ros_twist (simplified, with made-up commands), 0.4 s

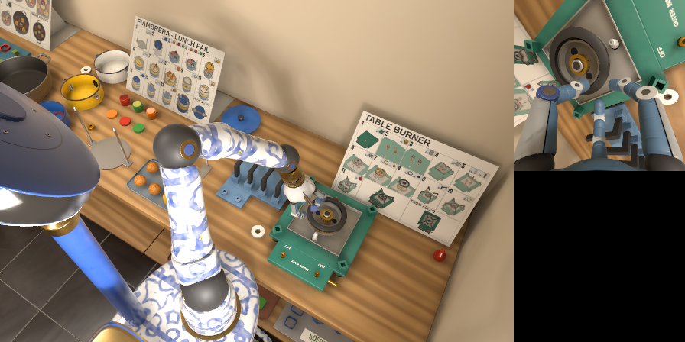R 468 -67 991, 17 -28 -94, -44 83 -33, 33, tips 0 -25 146, 21 12 147, -21 12 147. Base. Camera -162 -278 2079, 49 31 -81, 54 -84 1

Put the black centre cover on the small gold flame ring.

twist: {linear: {x: 0.000, y: -0.002, z: 0.016}, angular: {x: 0.00, y: 0.00, z: 0.00}}
gripper: {position: 0.033}
thumb: {thumb_x: 0.000, thumb_y: 0.000, thumb_z: 0.000}
index: {index_x: 0.000, index_y: 0.000, index_z: 0.000}
middle: {middle_x: 0.000, middle_y: 0.000, middle_z: 0.000}
cmd_vel: {linear: {x: 0.000, y: 0.000}, angular: {z: 0.000}}
